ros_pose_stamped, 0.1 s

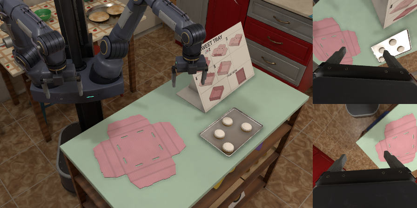R 445 6 273, 0 0 -100, 0 100 0, 110. L 411 494 245, 0 0 -100, 0 100 0, 110. Base. Camera 1363 224 1064, -71 10 -69, 14 99 1
right_pose: {position: {x: 0.4453, y: 0.0064, z: 0.2726}, orientation: {x: 0.000, y: -1.000, z: 0.001, w: 0.001}}
right_gripper: {position: 0.1100}
left_pose: {position: {x: 0.4111, y: 0.4936, z: 0.2448}, orientation: {x: 0.000, y: -1.000, z: 0.002, w: 0.001}}
left_gripper: {position: 0.1100}
base: {forward: 0.0000, left: 0.0000, turn_left: 0.000}

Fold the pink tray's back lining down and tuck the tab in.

right_pose: {position: {x: 0.4457, y: 0.0059, z: 0.2725}, orientation: {x: 0.000, y: -1.000, z: 0.000, w: 0.001}}
left_pose: {position: {x: 0.4111, y: 0.4931, z: 0.2451}, orientation: {x: 0.000, y: -1.000, z: 0.000, w: 0.000}}
base: {forward: -0.0072, left: 0.0298, turn_left: -0.042}
